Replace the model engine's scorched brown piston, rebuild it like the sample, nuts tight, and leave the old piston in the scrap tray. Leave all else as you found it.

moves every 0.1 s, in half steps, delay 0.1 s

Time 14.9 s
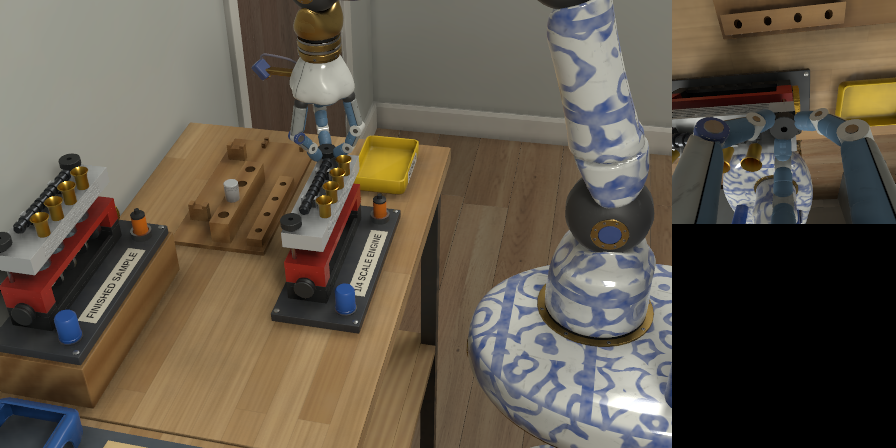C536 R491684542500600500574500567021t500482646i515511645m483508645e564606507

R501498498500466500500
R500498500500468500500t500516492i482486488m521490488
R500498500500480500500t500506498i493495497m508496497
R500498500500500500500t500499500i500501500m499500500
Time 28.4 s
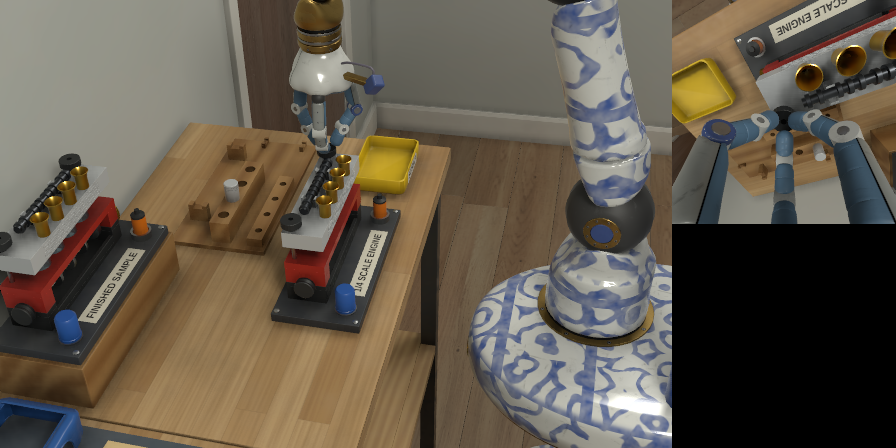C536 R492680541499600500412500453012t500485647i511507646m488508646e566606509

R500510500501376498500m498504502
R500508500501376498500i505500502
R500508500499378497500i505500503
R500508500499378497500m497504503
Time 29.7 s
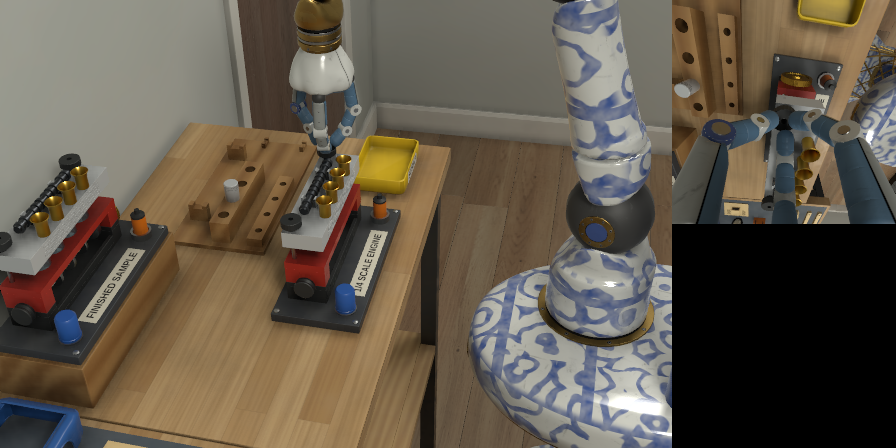C536 R492680541500600500580500439012t500485647i512507646m489508646e566606511

R500490500500506500500
R500490500500548500500m496502501
R500494500500594500500i499500499m502498498
R499500502500614500500i495500498m504497498
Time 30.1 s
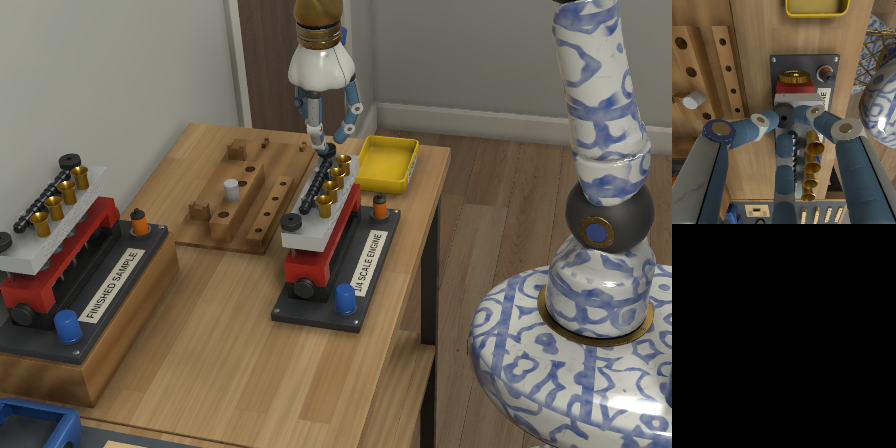C536 R492679541500600500563500422020t500485647i518508649m483510649e566606510

R499500502500620500500
R502500501500620500500
R500500500500618500500
R500500500500620500500
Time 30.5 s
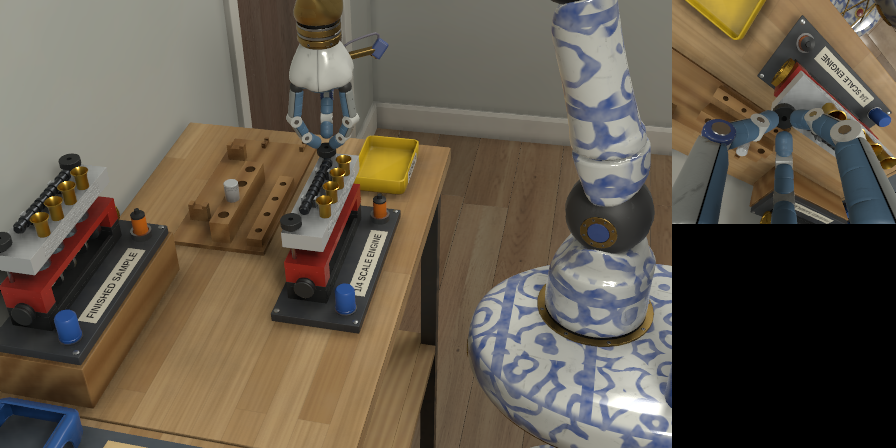C536 R492679542500600500479500402014t500485647i513508647m487508647e566605510

R500500500500620500500
R500500500500620500500
R500500500500620500500
R500500500500620500500
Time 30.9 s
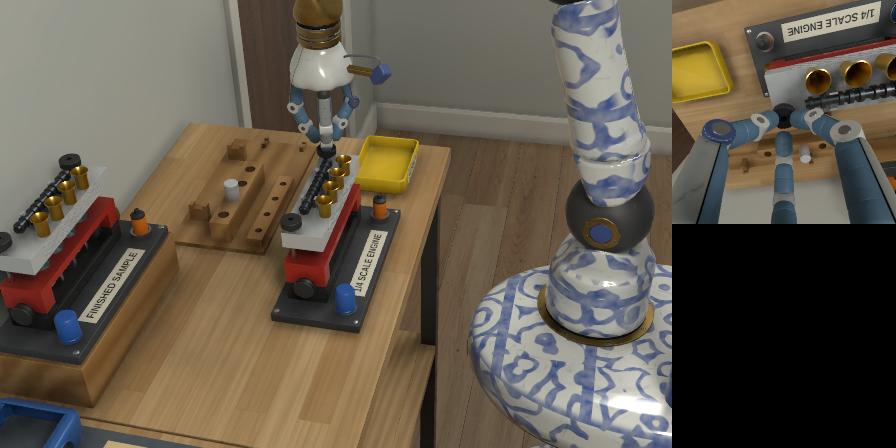C536 R491679542500600500411500454014t500485647i513508647m487508647e566605509

R500500500500620500500
R500500500500618500500
R500500500499620502500
R500500500499620502500
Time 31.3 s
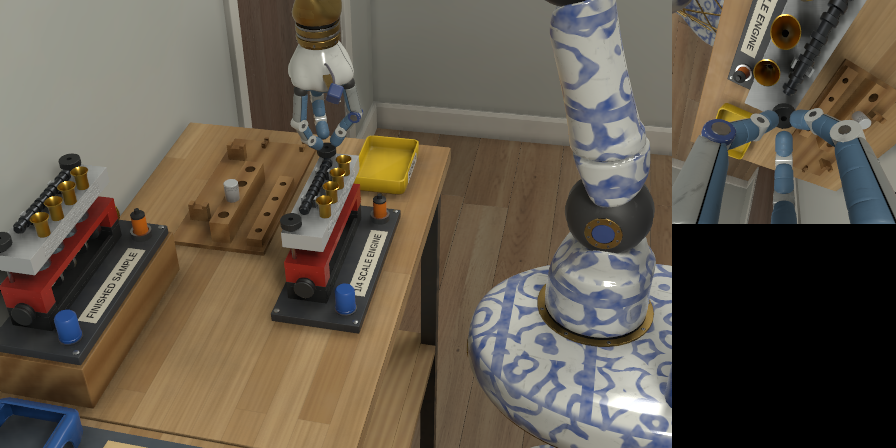C536 R491679542500600500409500541014t500485647i513508647m487508647e565606509

R500500500500620500500
R500500500500620500500
R500500500500618500500
R502500501500620500500
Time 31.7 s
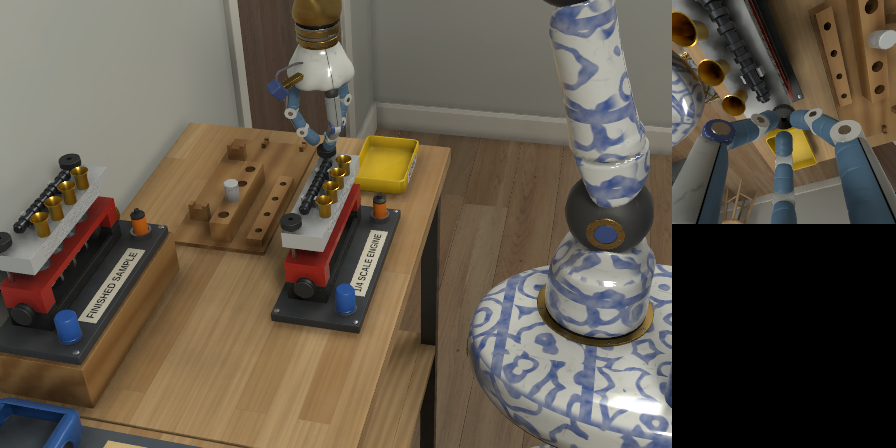C536 R491679541500600500475500597014t500485647i513508647m487508647e565606508

R500500500500618500500
R500500500500618500500
R500500500500620500500
R500500500502620501500
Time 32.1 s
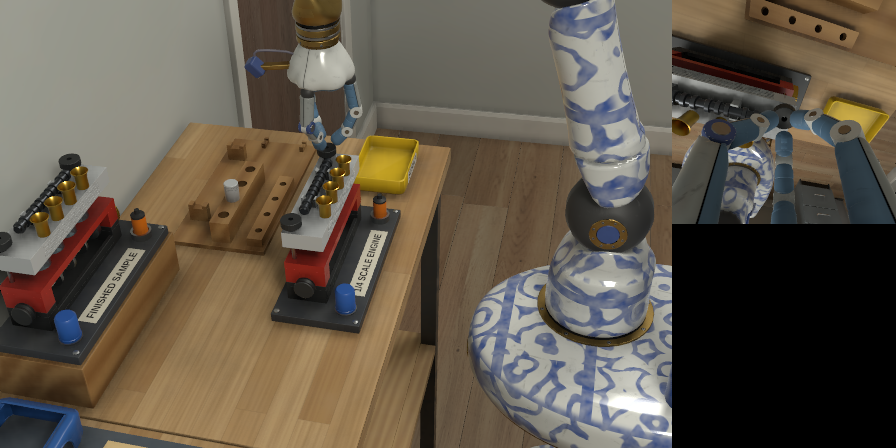C536 R491679542500600499559500581014t500485647i513508647m487508647e564606508

R501498498502620501500
R500498500500620500500
R500502500500612500500
R500512500500570500500
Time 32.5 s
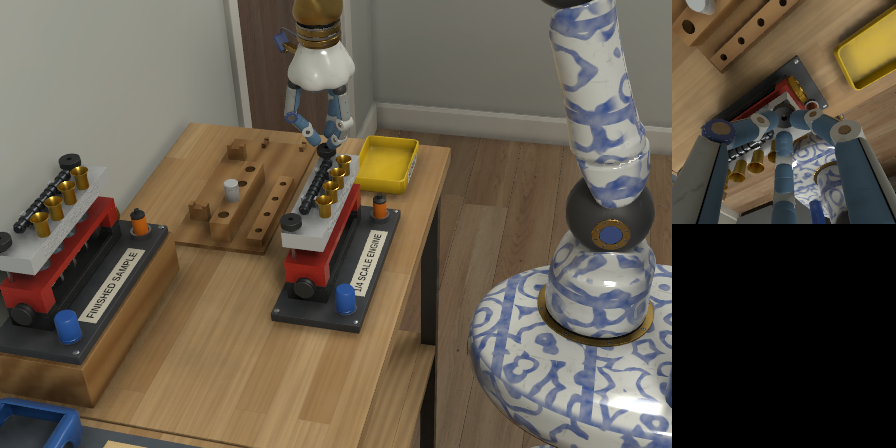C536 R491679542500600500600500505014t500485647i513508647m487508647e565606507

R500518500500516500500
R500514500500454500500
R498510499500406500500i500499500
R498508499500382500500i501499501m501500499
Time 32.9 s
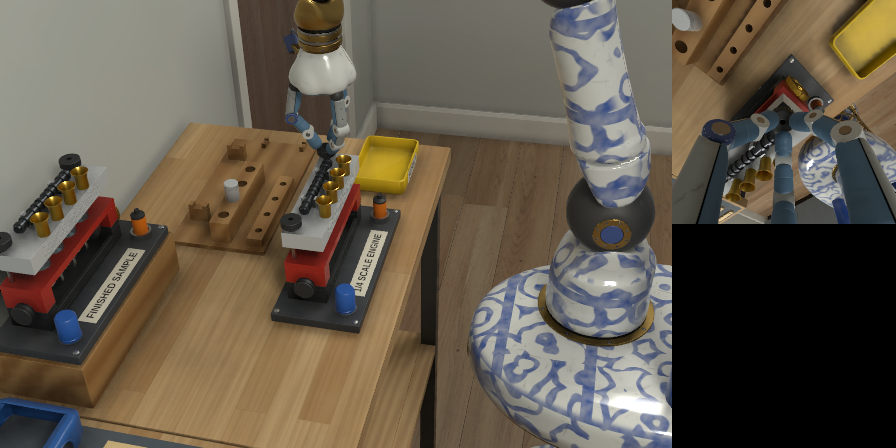C536 R492680542500600500600500508013t500485647i511508646m486507647e564606507

R498508499498378499500m502500499
R498508499498376499500i502498501
R499508497498378499500
R499508497498378499500i503498502
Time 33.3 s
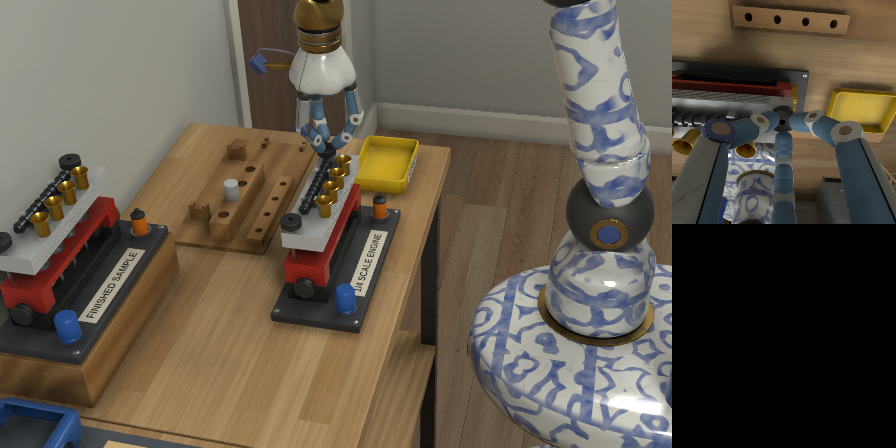C536 R492680542500600500557500582013t500485647i511508646m487507647e565606508

R499508497498378499500
R499508497498378499500
R499508497499378497500i503497502
R499508497499376497500
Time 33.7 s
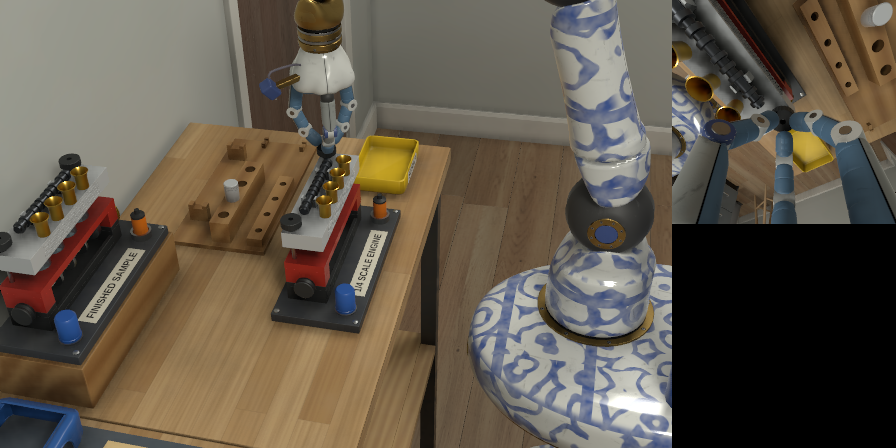C536 R491680542499600500472500596013t500486647i511508646m487508647e565606508

R501508498499378497500i504497502
R503508499499378497500
R503508499499378497500
R503508499501376498500i505497503m502499500
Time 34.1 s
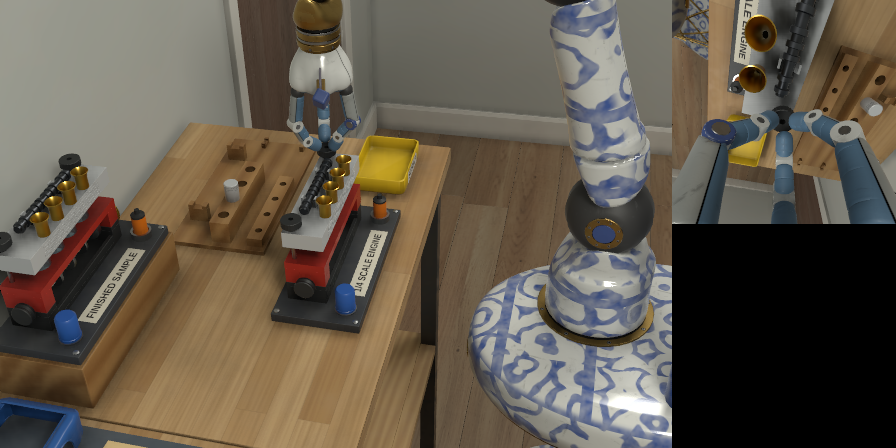C536 R491680542499600500407499538013t500486647i511508646m487508647e565606509

R503508499501380498500
R503508499501378498500
R502510501501376498500m502498499
R502510501501378498500i506498503
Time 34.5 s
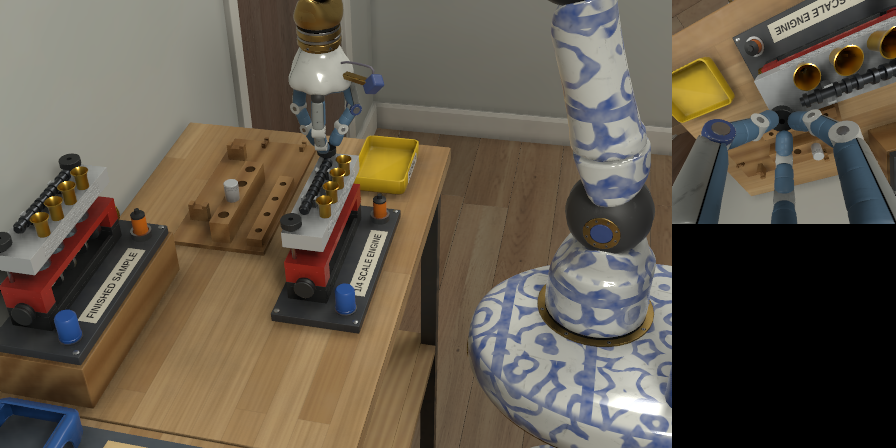C536 R491680541499600500412499452013t500485647i511507646m487508647e566605509

R503510504502378496500
R503510504501378498500i507498502
R501510503501378498500m502499498
R500510504503378499500i507499502
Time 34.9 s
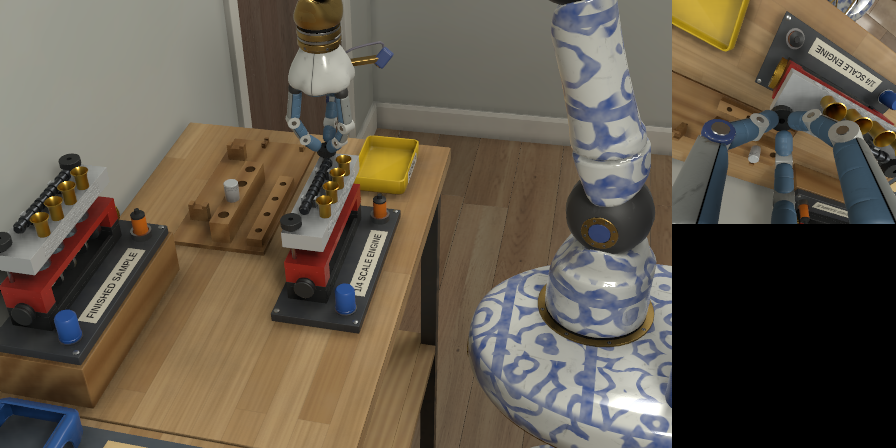C536 R492680541500600499482499402013t500485647i511507646m487507647e566606510

R500510504502376501500
R500510504500378500500
R500508504500388500500i506499503
R498508504500426500500
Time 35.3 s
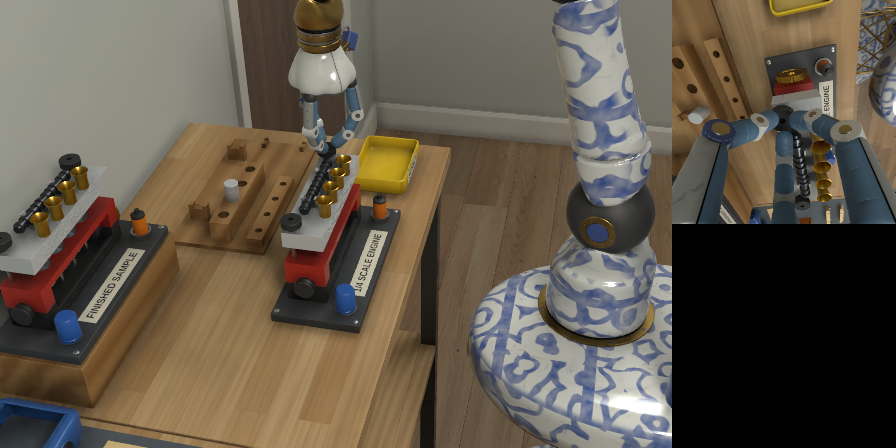C536 R492680541500600500564500423013t500485647i512507646m488507646e566606510

R498510504502470501500m501499500
Ri507499503
hold
R496508503
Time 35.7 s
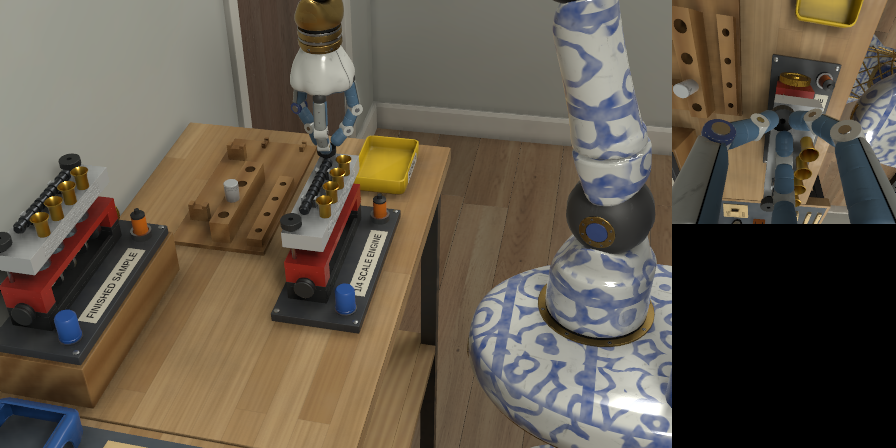C536 R492680541500600501579500439013t500485647i512507646m488508646e566606511

R496498503i507499504
R498490504499506502500
R499490502499548502500i504499502m500499500
R501494498500592500500i496501498m499500500
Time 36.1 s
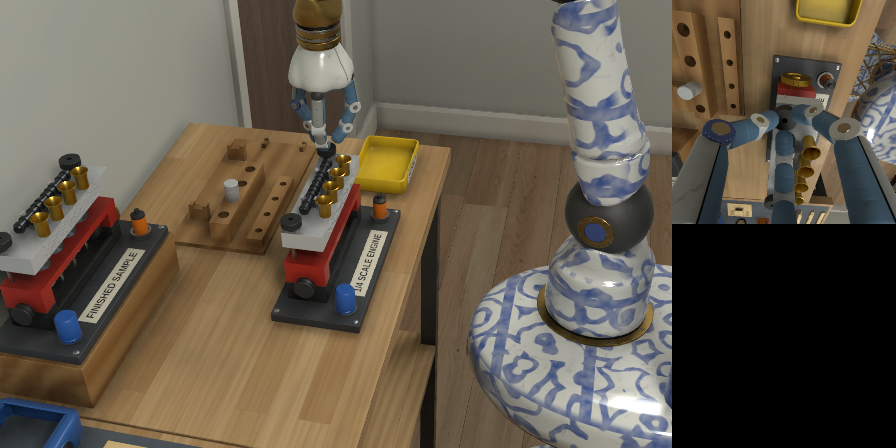C536 R491679542500600500575500434016t500485647i518506650m489507646e566606511

R500500500500614500500i494501497
R499500502500620500500
R500498500500618500500
R500500500500620500500
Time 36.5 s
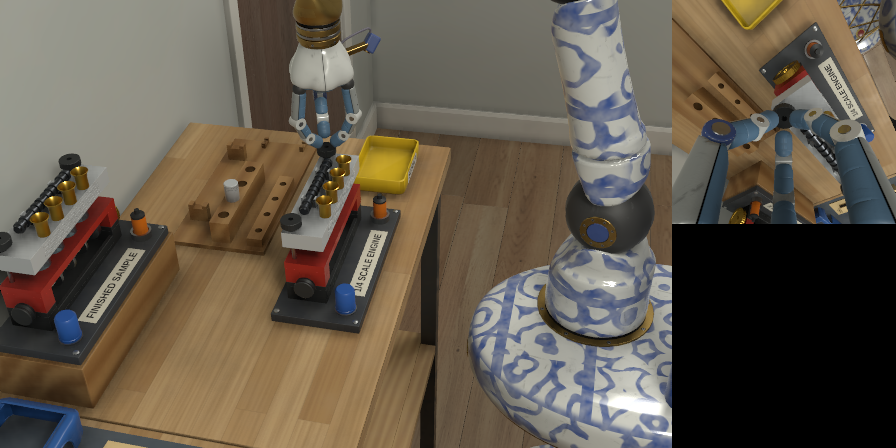C536 R491678542500600500502500400013t500485647i513507647m488507646e566606510

R500500500500622500500
R500500500500622500500
R500500500500620500500
R500500500500620500500
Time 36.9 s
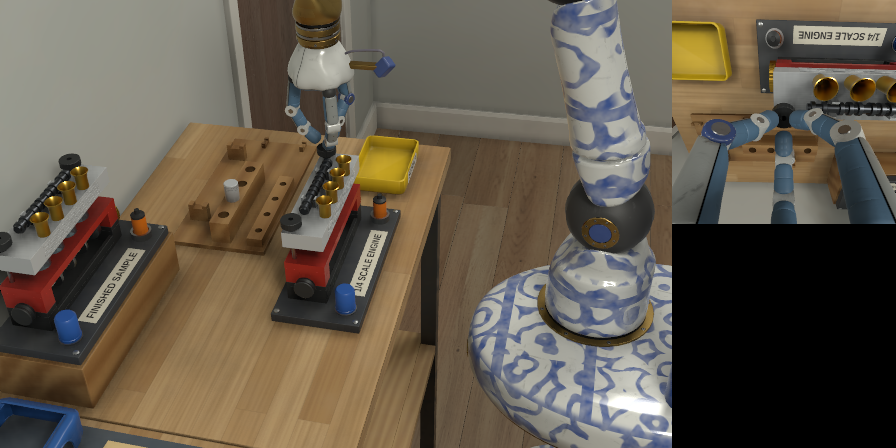C536 R491678541500600500423500436013t500485647i513507647m488507646e566606510

R500500500500620500500
R500500500500618500500
R500500500500618500500
R500500500500620500500
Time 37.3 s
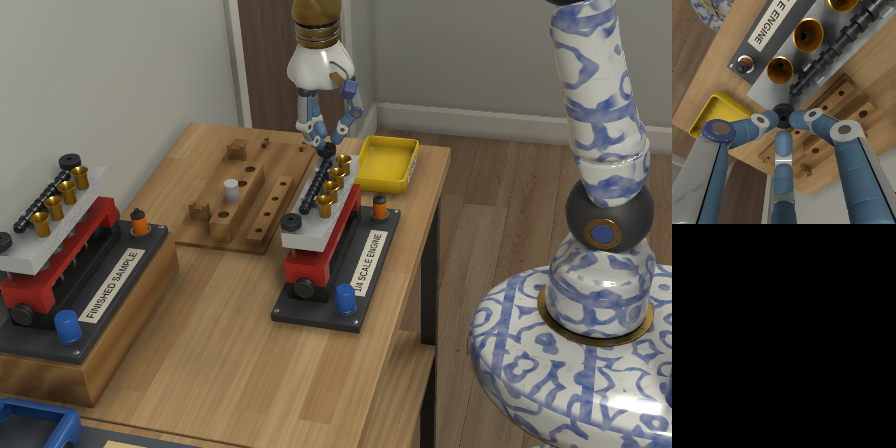C536 R491678541501600500402501520013t500485647i513507647m488507646e565606509

R502500501500620500500
R500500500501620503500
R500500500502620501500
R501500498500620500500
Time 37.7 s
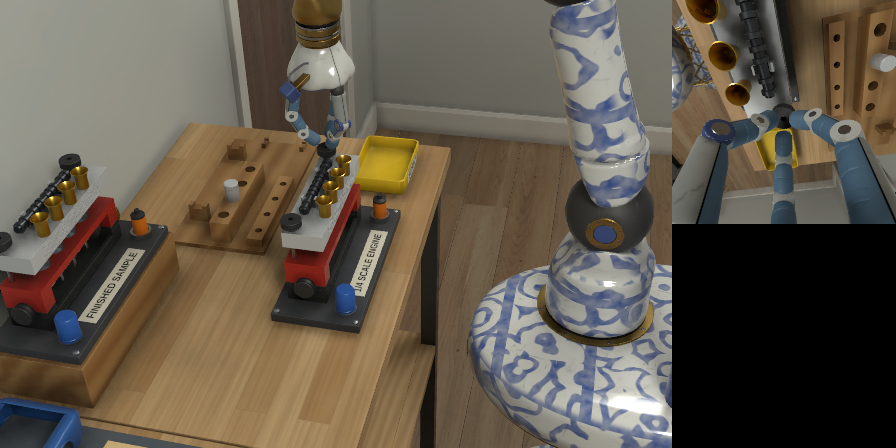C536 R491678542500600500453500589013t500485647i513507647m488507646e565606508

R500500500500620500500
R500500500500618500500
R502500501500620500500
R500500500502620501500
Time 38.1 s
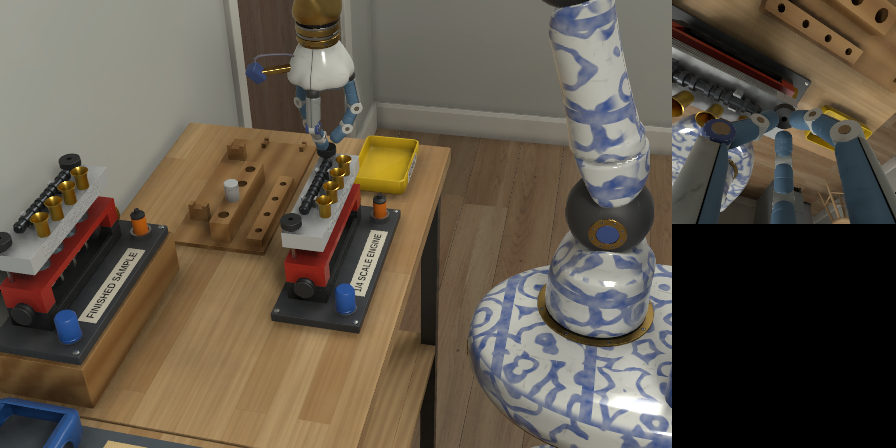C536 R491679541501600500540500592013t500485647i513507647m488507646e565606508

R500498500502620501500
R500500500499618502500
R500500500499620502500
R500502500500612500500
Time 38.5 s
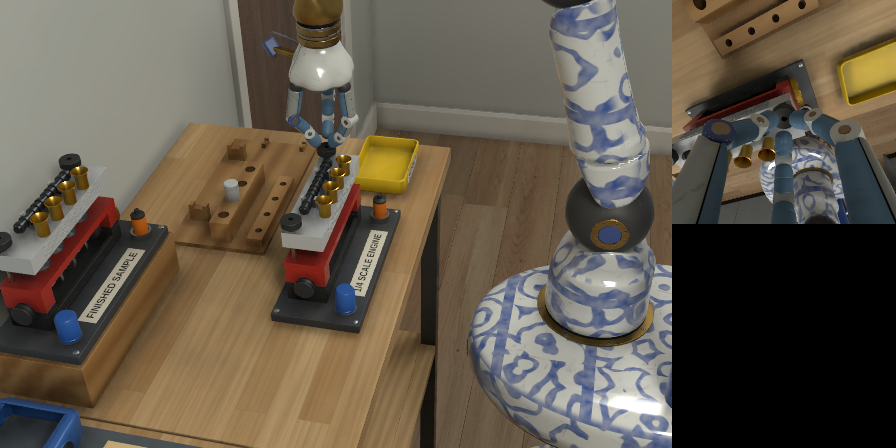C536 R492679542500600500596500527013t500485647i513507647m488507646e565606507

R500510500500572500500
R500518500500518500500
R500514500500454500500
R498510499501404498500m500501501
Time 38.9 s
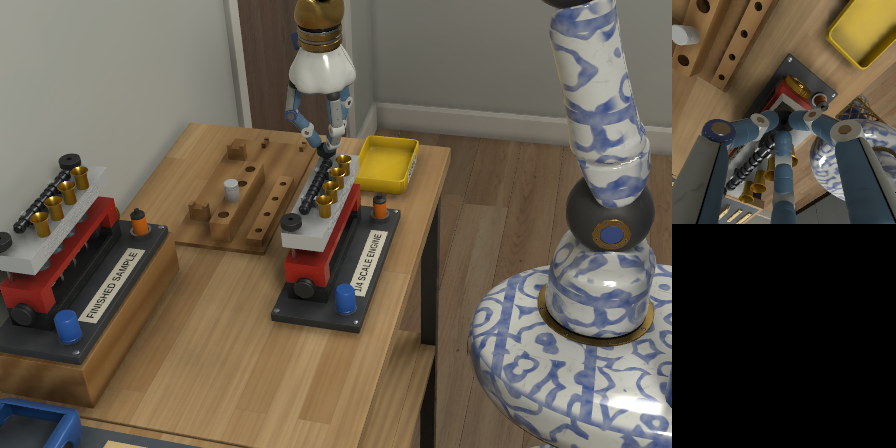C536 R492680542499600500600501490012t500485647i512507646m488506646e565605507

R498508499501382498500
R498508499500378500500m500503501
R500508500498376499500
R499508502498378499500m499503502
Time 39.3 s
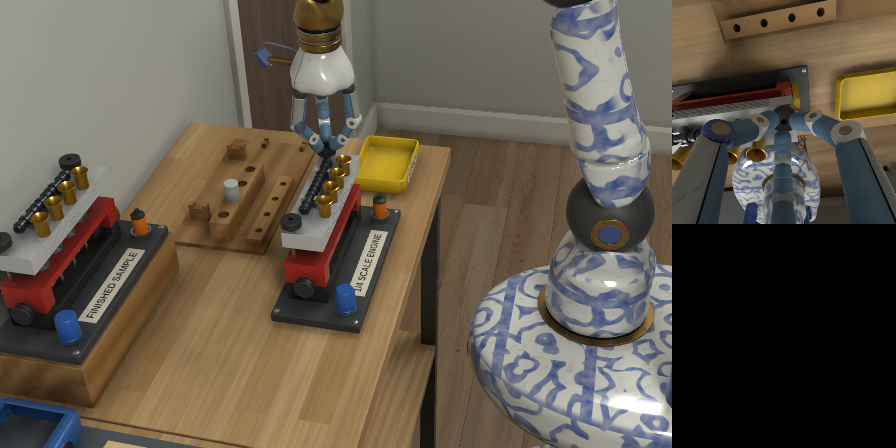C536 R492680541500600500574500568012t500485647i512508646m488506646e565605507

R498508499498378499500i502499502m499504502
R498508499500376500500
R498510499500378500500m499504502
R500510500498376499500m499504502
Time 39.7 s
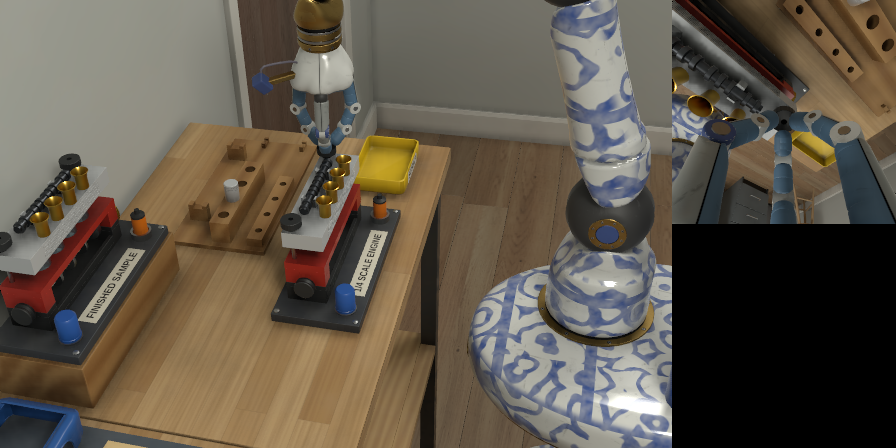C536 R492680542499600501494499600012t500485647i511508646m488506646e565606508

R500510500499378497500i503498502
R500510500499378497500m499505502
R500510500499378497500i504498502
R500510500499378497500
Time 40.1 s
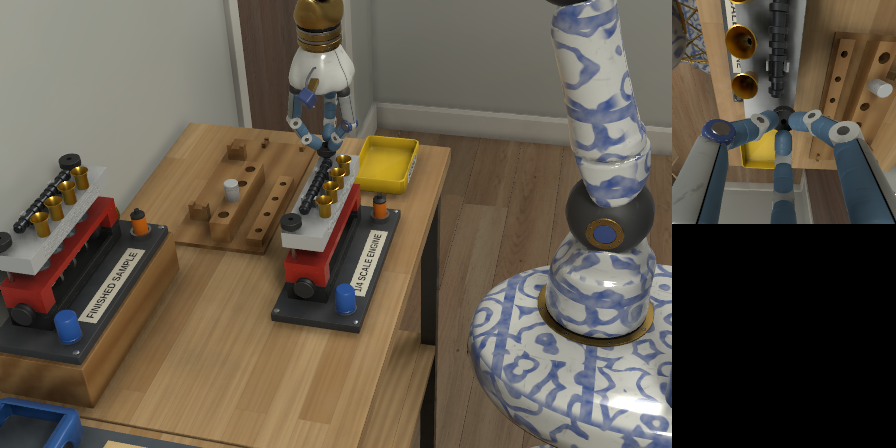C536 R492680542500600500418500558012t500485647i511507647m488506647e565605509

R500510500501378498500m498505502
R500510500501378498500
R500510500499378497500i505499502
R500510500499378497500m498506502
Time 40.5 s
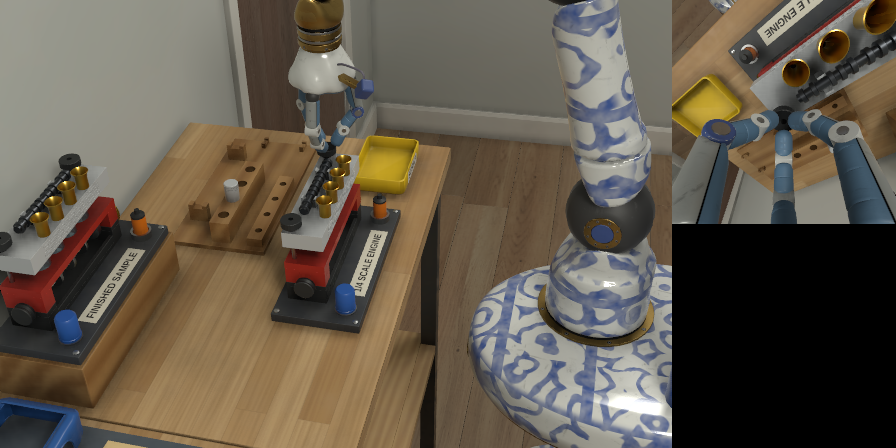C536 R492680541499600501404500473012t500485647i511507646m488506647e566605509

R500510500501376498500
R500510500501376498500m497506502
R500510500501378498500i506500502
R500510500501378498500
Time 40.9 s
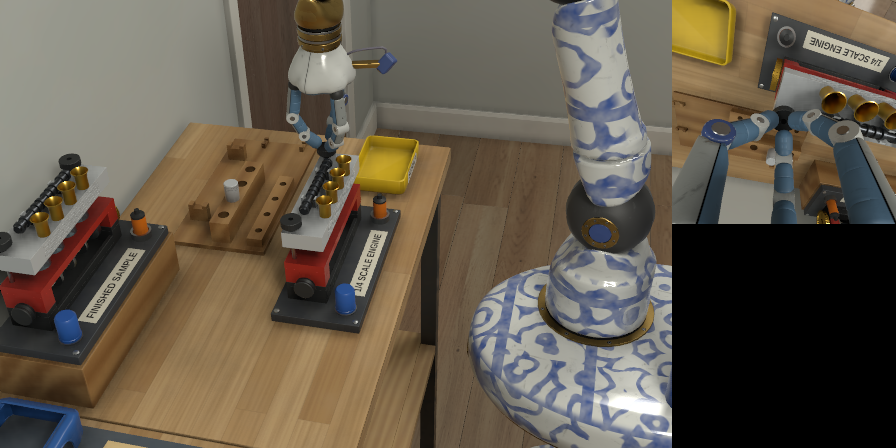C536 R492680541499600500461500408012t500485647i511507646m488507646e566605510

R500510500501378498500
R500510500501378498500i506500502m496506502
R500510500501376498500
R499510502500386500500i506500502m496507502
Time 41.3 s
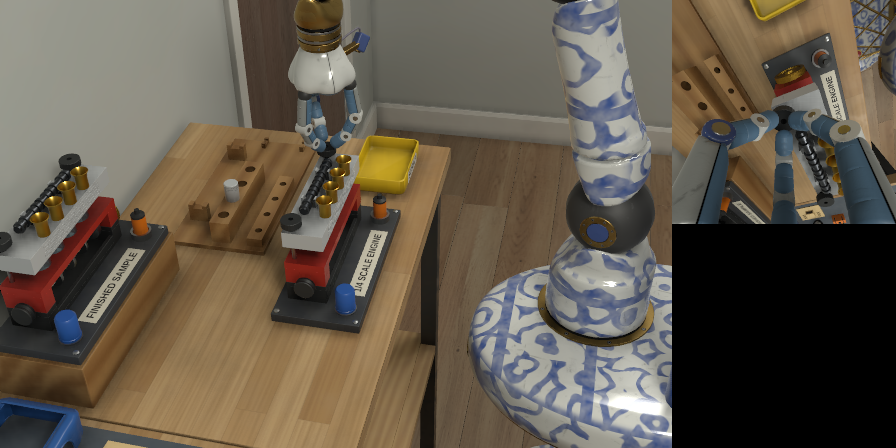C536 R492680541500600500547500412012t500485647i512507646m488507646e566606510

R499510502500428500500
R500510500500470500500m495506503
Ri507500503
hold
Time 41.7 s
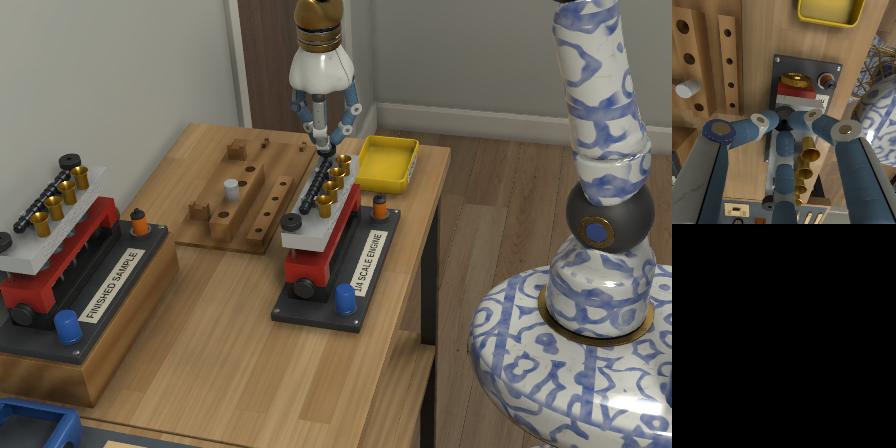C536 R492680541499600500580501439013t500485647i512507646m488508646e566606511

hold
R500498500m495505503
R500490500500506500500m494505503
R500490500500544500500m498500501
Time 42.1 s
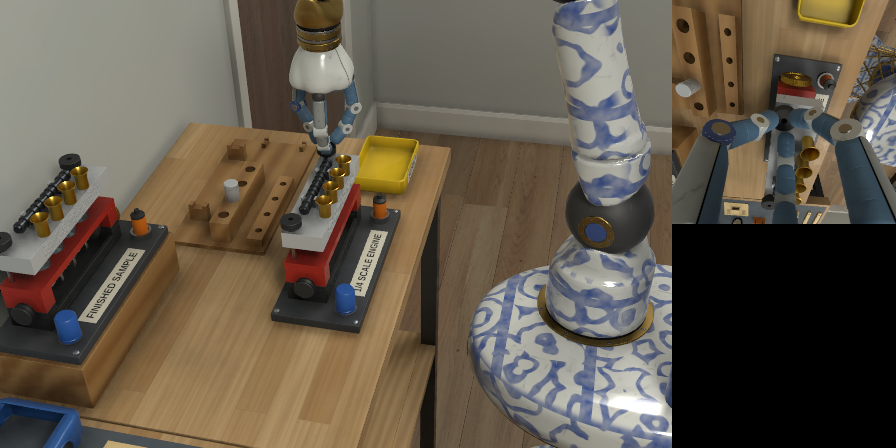C536 R492679541500600500579500439018t500485647i516507648m485512648e566606510

R500494500500584500500i497501499m502496499
R499498502500602500500i495500498m504495498
R499500502500604500500i495500498
R500500500500606500500
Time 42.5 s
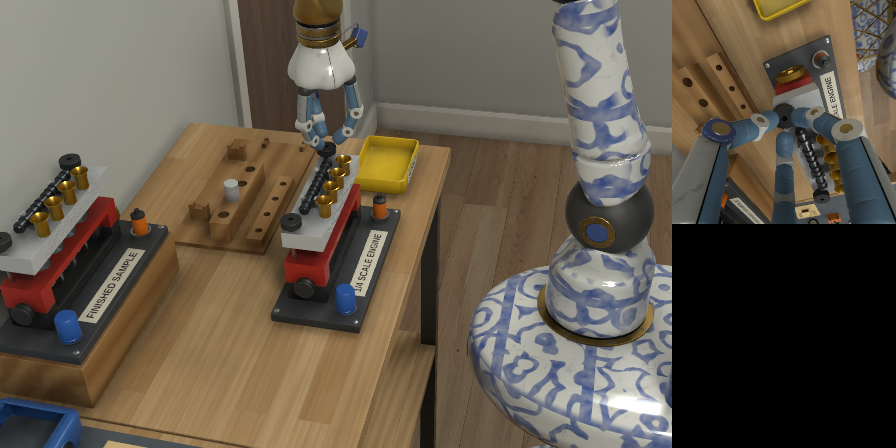C536 R491678542500600500531500405016t500485647i515507647m486508647e566605510

R500500500500608500500
R500500500500606500500
R500500500500606500500
R500500500500606500500
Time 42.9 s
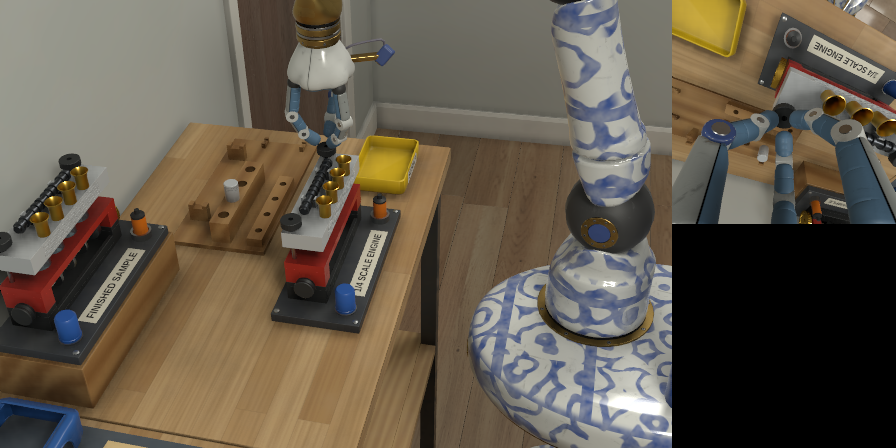C536 R491678542500600500454500411014t500485647i513507647m487507647e566605510

R500500500500606500500
R500500500500608500500
R500500500500608500500
R500500500500606500500
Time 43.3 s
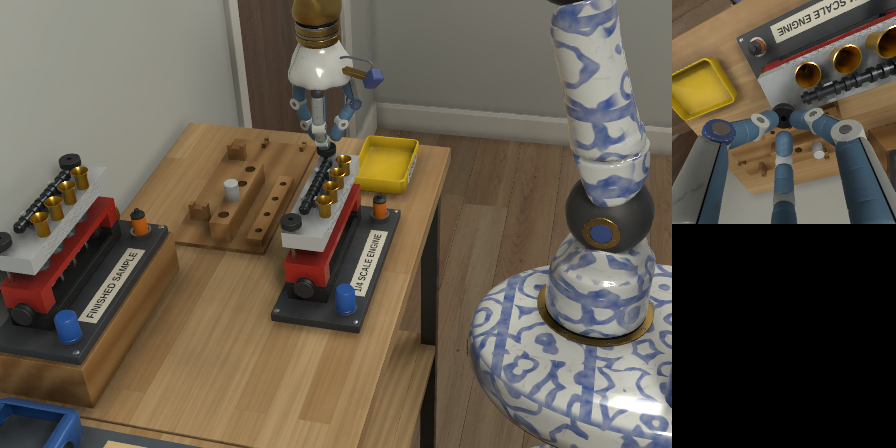C536 R491678541500600500404501471014t500485647i513507647m487507647e565606509

R500500500499606502500
R500500500499606502500
R502502501500600500500
R500510500500562500500
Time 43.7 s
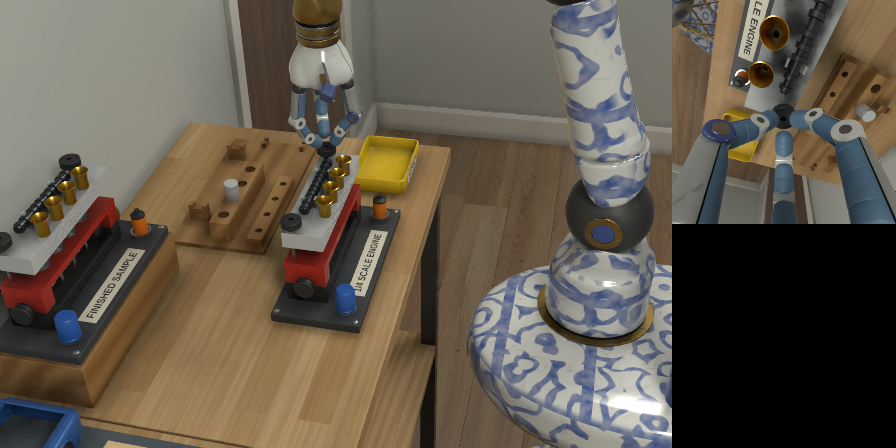C536 R491678542500600500412500548014t500485647i513507647m487507647e565606509

R500518500500516500500
R500514500500460500500
R501510498500416500500
R501508498500396500500i499499500
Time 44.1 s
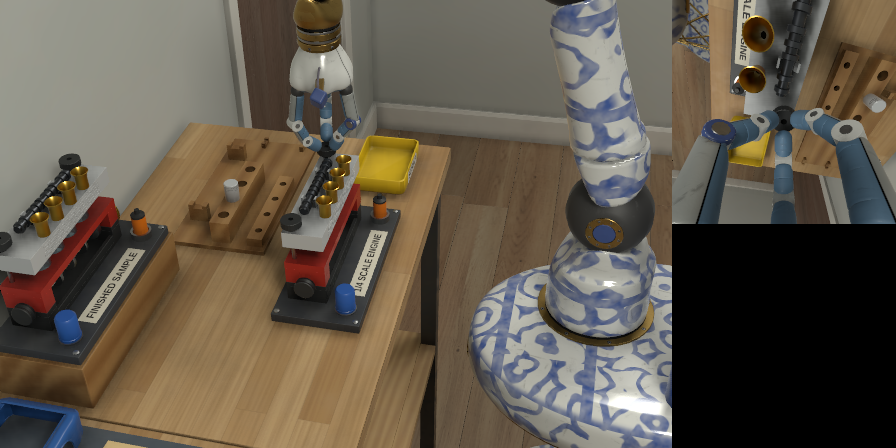C536 R492680542500600500411500545013t500486647i513508647m488506645e565606509

R501508498499392497500m499502502
R500508500499390497500i499498500
R500508500498390499500m499502502
R500508500498392499500
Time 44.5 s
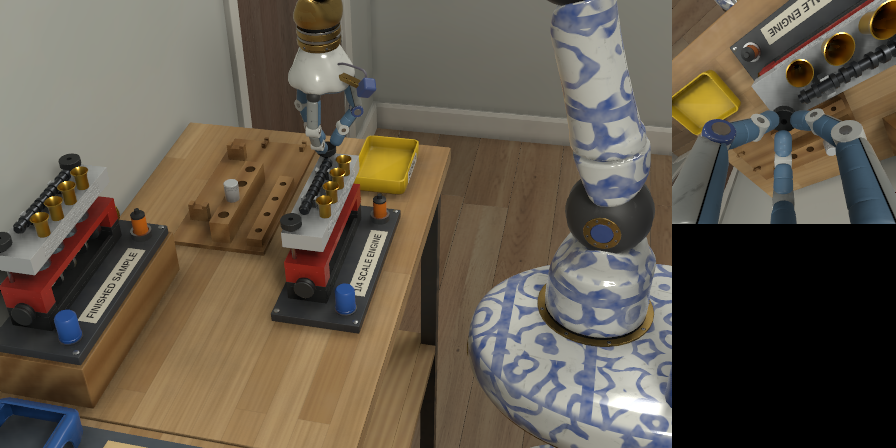C536 R491680542500600500405500469013t500486647i513509647m488506646e565606509

R501508498501390498500i499497499m498503502
R501508498501390498500
R500508500501390498500m498504503
R502508501499392497500
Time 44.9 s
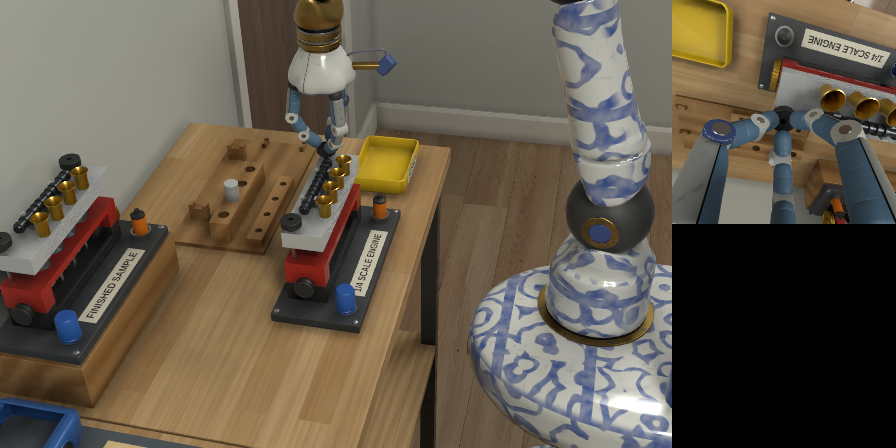C536 R491680541499600500456500410012t500486647i513508647m488505646e566605510

R502508501499392497500m498505503
R502510501501390498500
R500510500501390498500i498497499m497506503
R502510501501392498500
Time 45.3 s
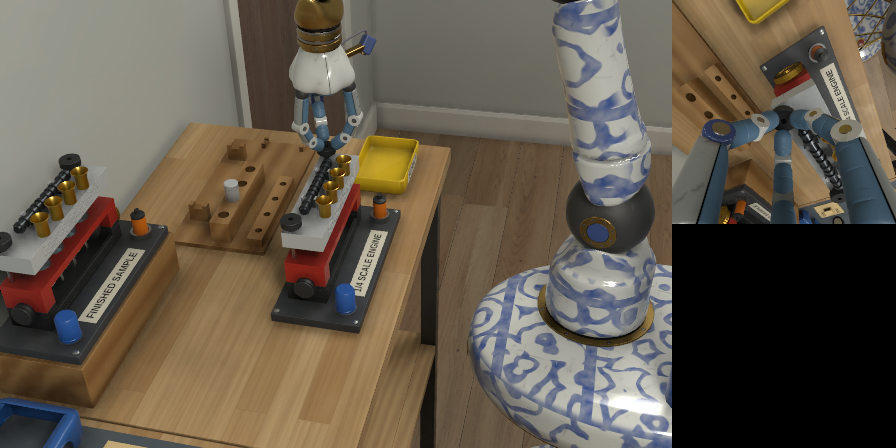C536 R491680541499600500534500406012t500486647i514507647m488505646e566605510

R501508503501400498500m497507503
R501498503501436498500i497497499
R499490502500480500500t500497500i499499499m494509504
R500490500500534500500t500491500i505503499m489510502
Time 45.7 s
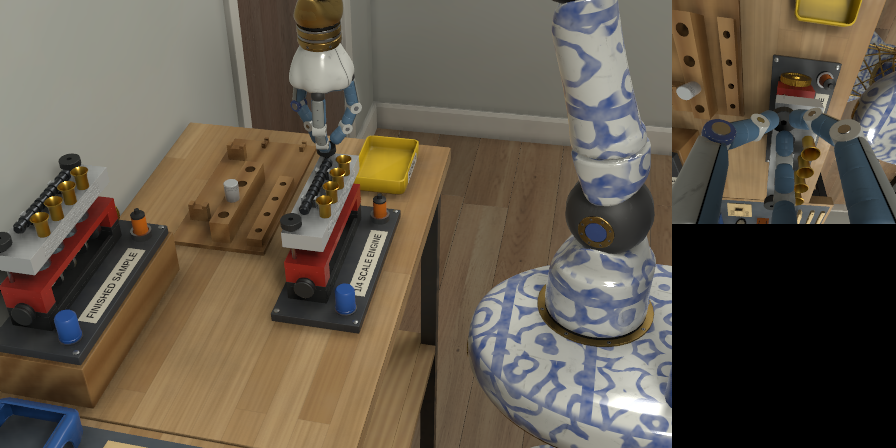C536 R492679542500600500579500438014t500485647i513506647m487510648e566606511

R501494498500576500500t500490500i509506500m490504499
R500498500500594500500m495499498
R500500500500598500500i505504501
R500500500500600500500m501498499
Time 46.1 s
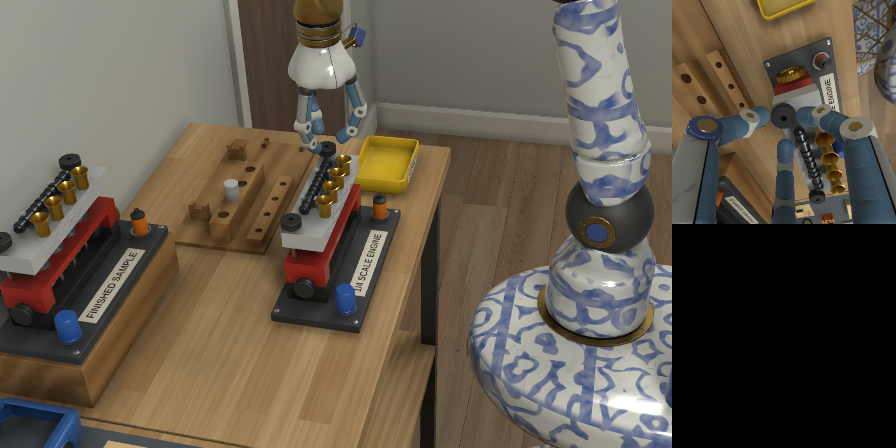C536 R492678542500600500534500406033t500475647i520511646m478514647e566605510

R500502500500592500500
R500512500500558500500
R500520500500520500500
R499518502
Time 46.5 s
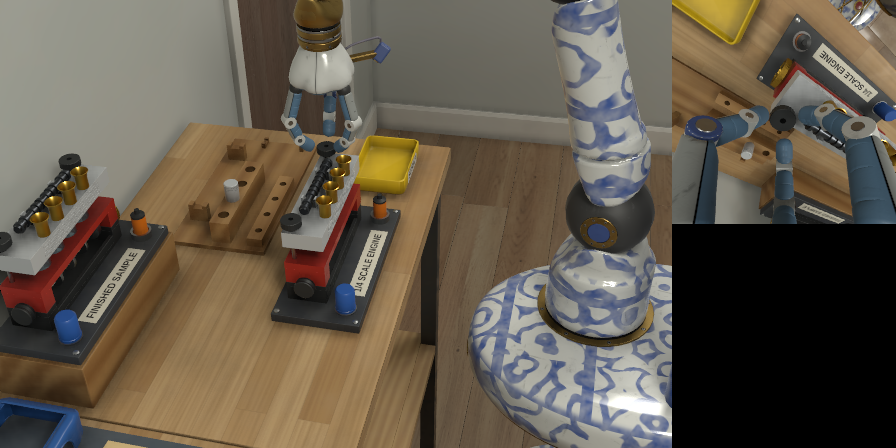C536 R492680541500600500482500402034t500475647i521512647m478513647e566605510

R500512500500500500500t500503500i497498500m503498500
R500506500t500505500i495497500m505497500
Rt500505500
Rt500505500i496498500m505497500
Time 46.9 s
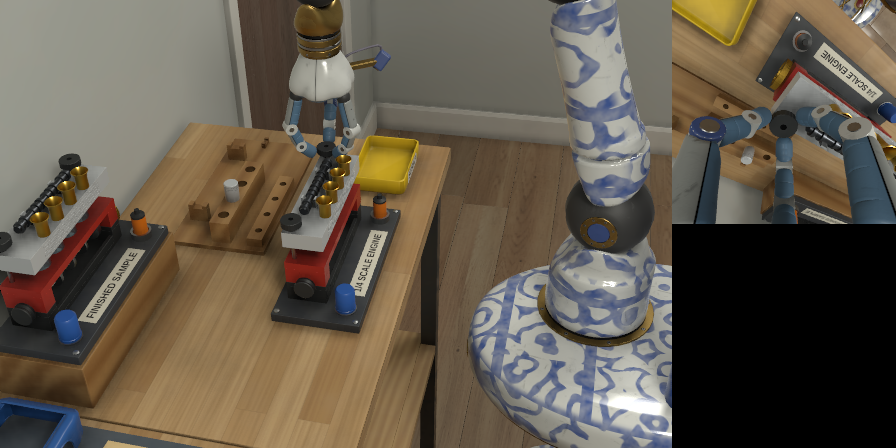C536 R491682541500600500481500402027t500478647i518511647m481511647e566606510

R500500500500494500500t500504498i495497497m505497497
R500500500500464500500t500507496i490494494m510494494
R500500500500430500500t500508496i489493494m510494494
R500498500500416500500
